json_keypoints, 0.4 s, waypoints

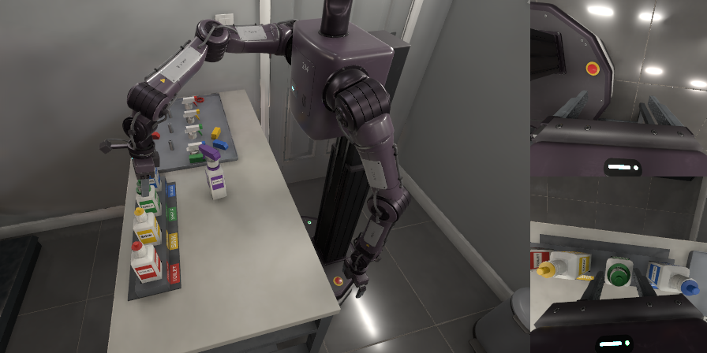R 638 52 1002, 24 4 -97, 18 -98 0, 53. L -58 281 445, -1 0 -100, 0 100 0, 110. Base. Camera 453 742 1625, -20 -70 -69, -96 27 0
{"right": {"points": [609.6, 47.2, 1118.4, 631.7, 88.1, 1002.0, 644.7, 16.6, 1002.0]}, "left": {"points": [-56.8, 281.3, 564.9, -58.4, 345.8, 444.7, -58.4, 215.8, 445.2]}, "base": [0.0, 0.0, 0.000]}

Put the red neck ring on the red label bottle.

{"right": {"points": [609.3, 47.0, 1145.4, 631.1, 89.9, 1029.0, 644.8, 14.6, 1029.1]}, "left": {"points": [-56.8, 281.5, 564.8, -58.4, 346.0, 444.5, -58.4, 216.0, 445.0]}, "base": [0.0, 0.4, 0.000]}
